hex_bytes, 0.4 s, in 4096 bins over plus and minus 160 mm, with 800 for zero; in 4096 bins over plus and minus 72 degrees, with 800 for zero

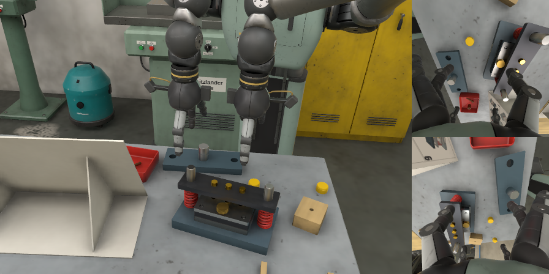R -40 452 728, 0 100 0, 21 0 98, 101, tips 0 -60 145, 23 99 132, 0 59 147, -23 102 129. L 106 451 695, 0 100 0, -21 0 -98, 101, tips 0 60 145, 23 -101 130, 0 -59 147, -23 -102 130. Base. Camera 610, 1 53 85, 100 -2 0

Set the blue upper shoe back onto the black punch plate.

9EEB8D9C58028027522C880080080080080F7ED80080080080080080061139D9C17FC7FB74F2CC800800800800800800800800800800800800800800800
